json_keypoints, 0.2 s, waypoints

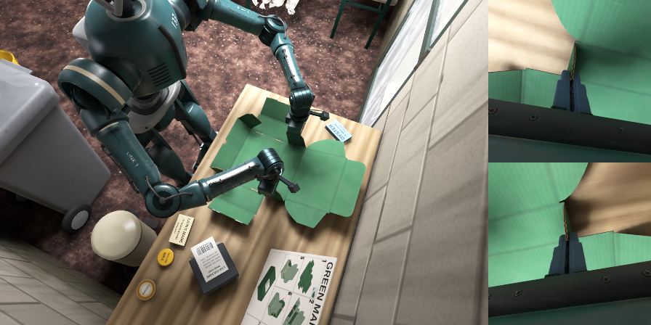R 532 -132 879, 13 2 -99, 1 -100 -1, 2. L 533 114 879, 12 1 -99, 1 -100 -1, 2. Base. Camera 586 -478 1783, -19 40 -90, 91 42 0
{"right": {"points": [516.4, -133.5, 997.9, 532.1, -120.5, 879.1, 532.4, -142.9, 878.8]}, "left": {"points": [519.0, 112.6, 997.9, 533.0, 102.5, 878.6, 532.7, 124.9, 878.8]}, "base": [0.0, 0.0, 0.000]}

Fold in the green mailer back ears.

{"right": {"points": [458.4, -134.2, 988.3, 507.1, -120.0, 879.0, 507.5, -143.5, 878.6]}, "left": {"points": [460.6, 112.1, 985.7, 508.9, 102.2, 875.6, 508.5, 125.4, 875.8]}, "base": [0.1, 0.3, 0.000]}
